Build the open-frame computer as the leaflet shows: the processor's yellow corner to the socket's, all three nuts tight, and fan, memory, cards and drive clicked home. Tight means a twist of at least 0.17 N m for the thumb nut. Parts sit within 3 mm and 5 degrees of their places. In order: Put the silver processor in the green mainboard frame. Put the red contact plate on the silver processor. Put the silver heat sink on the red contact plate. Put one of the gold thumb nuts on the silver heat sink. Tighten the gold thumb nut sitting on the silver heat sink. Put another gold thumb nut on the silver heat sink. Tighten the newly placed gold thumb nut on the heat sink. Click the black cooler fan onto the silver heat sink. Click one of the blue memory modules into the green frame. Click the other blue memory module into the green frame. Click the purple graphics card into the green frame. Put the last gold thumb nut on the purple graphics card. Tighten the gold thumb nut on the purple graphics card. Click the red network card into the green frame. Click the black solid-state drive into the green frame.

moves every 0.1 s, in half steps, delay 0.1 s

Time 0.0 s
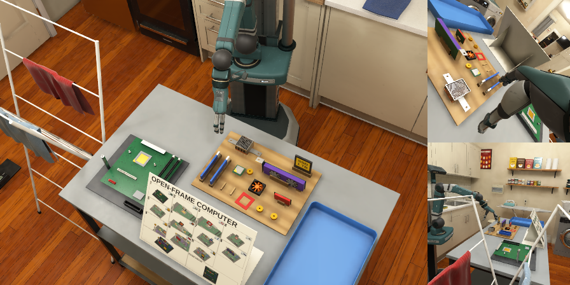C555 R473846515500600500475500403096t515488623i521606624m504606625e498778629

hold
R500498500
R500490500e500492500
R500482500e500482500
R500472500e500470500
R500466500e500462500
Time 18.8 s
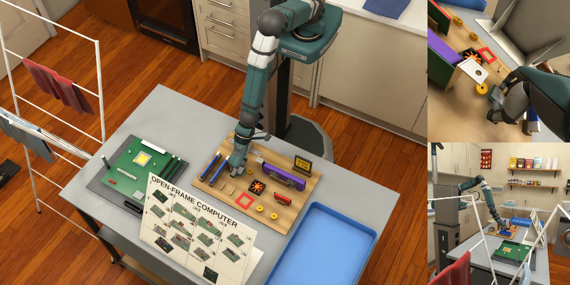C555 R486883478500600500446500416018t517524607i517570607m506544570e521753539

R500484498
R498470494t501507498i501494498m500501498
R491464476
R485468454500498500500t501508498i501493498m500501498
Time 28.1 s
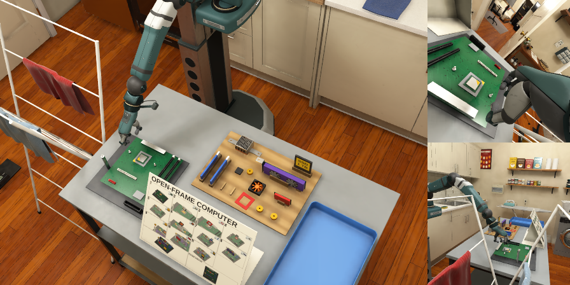C555 R380864510500600499441499419022t517521606i517573607m506543574e436758592

B524500500
B532500500
B539500500
B546500500
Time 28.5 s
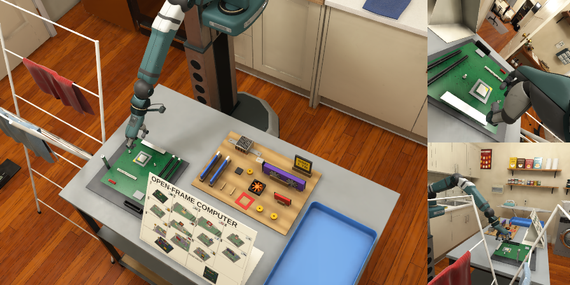C555 R392864502500600499441499419022t517521606i517573607m506543574e446758586

B553500500
B559500501
B564500501
B568500500
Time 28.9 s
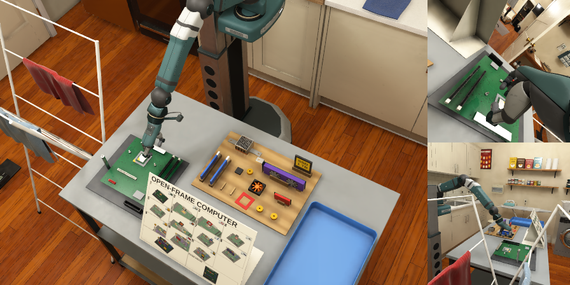C555 R410864490500600499441499419022t517521606i517573607m506543574e465758573

B571500500
B574500500
B576500500
B577500500
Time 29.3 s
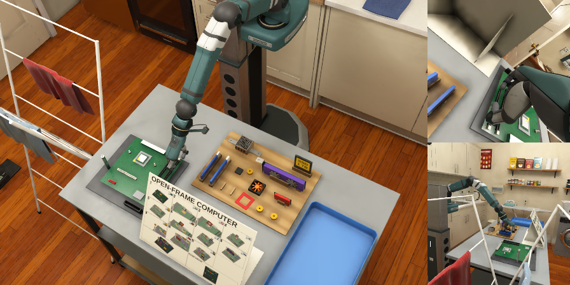C555 R435864473500600499441499419022t517521606i517573607m506543574e490758556

B576500500
B575500500
B572500500
B569500501
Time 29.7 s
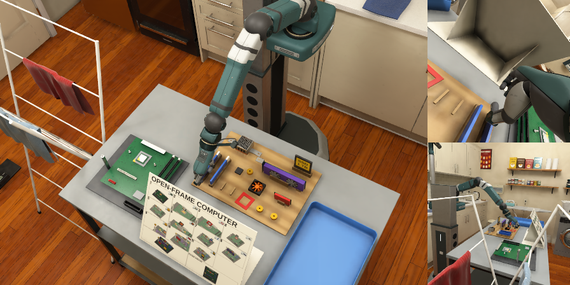C555 R461864457500600499441499419022t517521606i517573607m506543574e516758540

B565500501
B561500500
B555500500
B549500500
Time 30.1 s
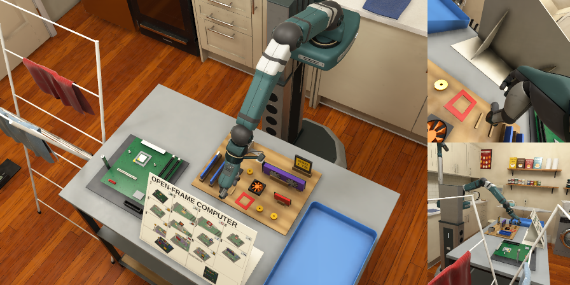C555 R482864443499600499441499419022t517521606i517573607m506543574e537758526

B542500500
B534500500
B526500500
B518500500
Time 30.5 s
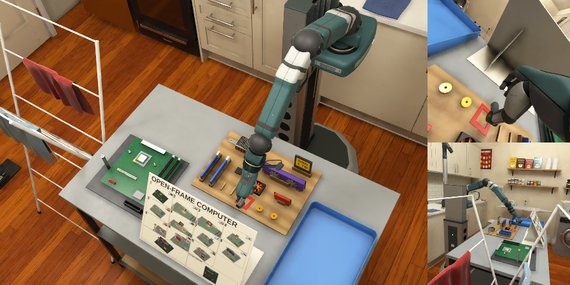C555 R494864434499600500441499419022t517521606i517573607m506543574e549758518

B511500500
hold
hold
hold
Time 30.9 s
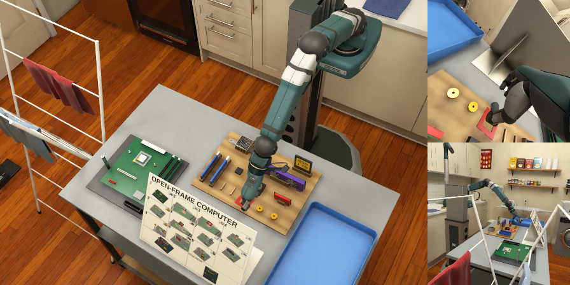C555 R497864433500600499441499419022t517521606i517573607m506543574e552758516

hold
hold
hold
hold
